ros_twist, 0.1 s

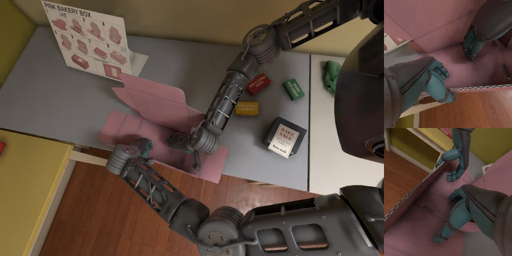R 492 201 799, -4 0 -100, 100 -4 -4, 96, tips 15 -13 123, 21 106 124, 5 106 125, -13 107 121. L 626 267 806, -9 25 -96, -34 90 27, 49, tips 17 -18 124, 21 -82 124, 4 -82 125, -12 -80 122. Base. Camera 349 318 1545, 17 -28 -95, -95 -29 -9

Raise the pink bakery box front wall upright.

right_twist: {linear: {x: 0.000, y: 0.000, z: 0.000}, angular: {x: 0.00, y: 0.00, z: 0.00}}
right_gripper: {position: 0.096}
right_thumb: {thumb_x: 0.000, thumb_y: 0.000, thumb_z: 0.000}
right_index: {index_x: 0.000, index_y: 0.000, index_z: 0.000}
right_middle: {middle_x: 0.000, middle_y: 0.000, middle_z: 0.000}
right_ring: {ring_x: 0.000, ring_y: 0.000, ring_z: 0.000}
left_twist: {linear: {x: 0.000, y: 0.000, z: 0.000}, angular: {x: 0.00, y: 0.00, z: 0.00}}
left_gripper: {position: 0.035}
left_thumb: {thumb_x: -0.003, thumb_y: 0.013, thumb_z: 0.004}
left_index: {index_x: 0.000, index_y: 0.000, index_z: 0.000}
left_middle: {middle_x: 0.000, middle_y: 0.021, middle_z: -0.005}
left_ring: {ring_x: 0.000, ring_y: 0.029, ring_z: 0.000}
cmd_vel: {linear: {x: 0.000, y: 0.000}, angular: {z: 0.00}}
